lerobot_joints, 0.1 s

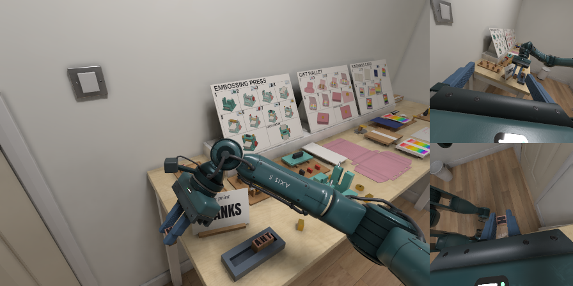R joints 61 23 -59 95 -85 80 -47, 417 41 139, -23 63 -74, 94 35 0, 21. L joints -5 32 51 131 -70 81 -32, 346 310 304, 65 -75 -9, -76 -65 -2, 110. Torso joints 383. Base. Camera 118 -13 517, 86 -13 -49, -15 -99 0
{"right_j1.pos": 60.5, "right_j2.pos": 22.5, "right_j3.pos": -59.3, "right_j4.pos": 95.2, "right_j5.pos": -85.2, "right_j6.pos": 79.8, "right_j7.pos": -47.0, "right_grip.pos": 19, "left_j1.pos": -4.6, "left_j2.pos": 31.7, "left_j3.pos": 51.3, "left_j4.pos": 131.4, "left_j5.pos": -69.8, "left_j6.pos": 80.8, "left_j7.pos": -31.7, "left_grip.pos": 100, "t1.pos": 383.3, "forward.pos": 0.0, "left.pos": 0.0, "turn_left.pos": 0.0}

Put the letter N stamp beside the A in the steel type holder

{"right_j1.pos": 60.6, "right_j2.pos": 22.4, "right_j3.pos": -59.3, "right_j4.pos": 95.1, "right_j5.pos": -85.3, "right_j6.pos": 79.9, "right_j7.pos": -46.9, "right_grip.pos": 11, "left_j1.pos": -4.6, "left_j2.pos": 31.7, "left_j3.pos": 51.3, "left_j4.pos": 131.2, "left_j5.pos": -69.7, "left_j6.pos": 80.9, "left_j7.pos": -31.8, "left_grip.pos": 100, "t1.pos": 383.4, "forward.pos": -5.4, "left.pos": -10.3, "turn_left.pos": 0.3}
